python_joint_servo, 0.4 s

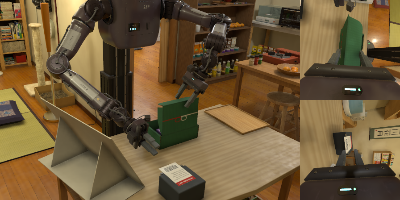R joints 20 45 -59 82 27 -10 -34, 637 -245 874, 96 14 -26, 26 0 97, 25. L joints 78 26 -88 79 -71 17 56, 490 4 962, -21 -46 -87, -97 2 23, 60. Torso joints 799. Base. Camera 1417 -823 1494, -75 53 -40, 56 83 3
right.servo_j([0.350, 0.779, -1.036, 1.429, 0.470, -0.182, -0.597])
right.gripper.move(0.025)
left.servo_j([1.367, 0.456, -1.534, 1.386, -1.232, 0.292, 0.971])
left.gripper.move(0.060)
torso.move(0.799)
base.move(0.000, 0.000, 0.000)

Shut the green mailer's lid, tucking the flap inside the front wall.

right.servo_j([0.350, 0.778, -1.035, 1.428, 0.469, -0.181, -0.596])
left.servo_j([1.300, 0.582, -1.546, 1.703, -1.097, -0.015, 1.047])
left.gripper.move(0.052)
